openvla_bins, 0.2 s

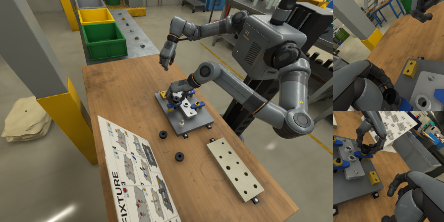R 8 -253 860, -7 64 76, -51 64 -58, 24, tips 17 18 107, 26 74 109, 6 44 75, -13 40 66. L 50 -62 744, -8 64 76, 98 17 -4, 30, tips 17 -23 123, 26 -69 125, 6 -69 125, -14 -64 121. Base. Camera 626, 7 -64 -76

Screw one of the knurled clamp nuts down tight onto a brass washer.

128 128 128 128 128 128 63 128 128 128 128 128 128 128 128 128 128 128 128 128 128 128 123 163 169 39 128 128 128 128 128 128 128 128 128 128 128 128 128 128 128
